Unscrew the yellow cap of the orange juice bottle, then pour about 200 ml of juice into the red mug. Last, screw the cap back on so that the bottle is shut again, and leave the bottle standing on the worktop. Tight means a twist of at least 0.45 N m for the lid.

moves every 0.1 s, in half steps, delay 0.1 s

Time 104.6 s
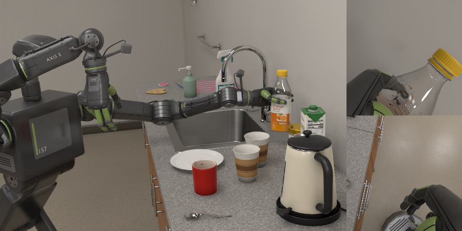C517 R452594566526583549477554419064t515507624i523586625m506586625r490540566l478539559e374564549 L602628682583519447445505416047t513487624i521423625m504427630r488421622l473414610e479639711

L495550498
L496536500
L496522500
hold
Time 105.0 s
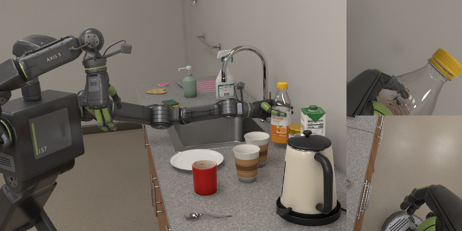C517 R452594566526583549477554419064t515507624i523586625m506586625r490540566l478539559e374564549 L602637682582519447445505417047t513487624i521423625m504427630r488421622l473414610e478642711

L496498500
hold
hold
hold
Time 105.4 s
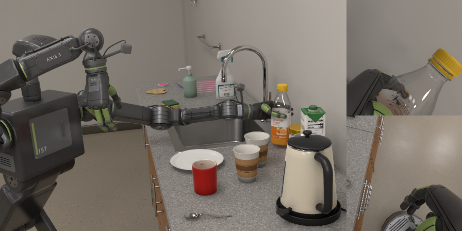C517 R452594566526583549477554419064t515507624i523586625m506586625r490540566l478539559e374564549 L602638682582519447445505417047t513487624i521423625m504427630r488421622l473414610e478642711

hold
R495498498 L495492498
R492498497
L496492500
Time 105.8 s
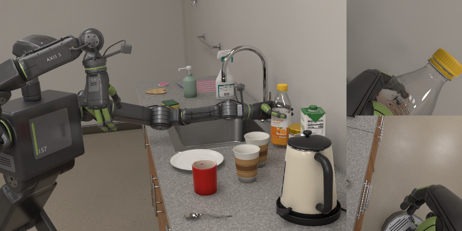C517 R452594566526583549477554419064t515507624i523586625m506586625r490540566l478539559e373564549 L602637682582519447445505417047t513487624i521423625m504427630r488421622l473414610e478642711

hold
hold
L498500501499500498500
L501506502501500497500
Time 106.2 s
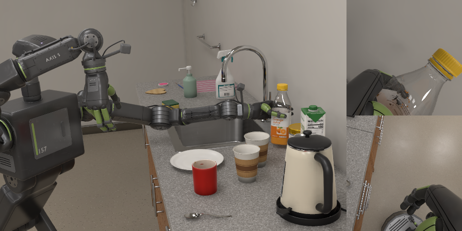C517 R452594566526583549477554419064t515507624i523586625m506586625r490540566l478539559e373564549 L602637682583519447445505416047t513487624i521423625m504426630r488421622l473414610e478643711

L501510502501500497500t507446479r500507498
L499508503
L497504499
L496502500
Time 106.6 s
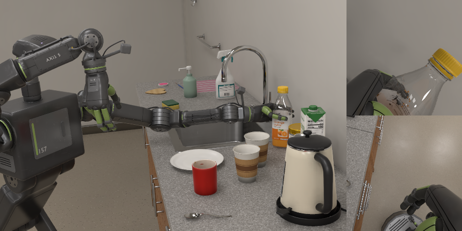C517 R452594566526583549477554419064t515507624i523586625m506586625r490540566l478539559e373564549 L603640683583518447445506417047t513487624i521423625m504427630r487420621l473414610e478644710

L496498500
hold
hold
L496496500t503471494i500513498m500516495r500503500
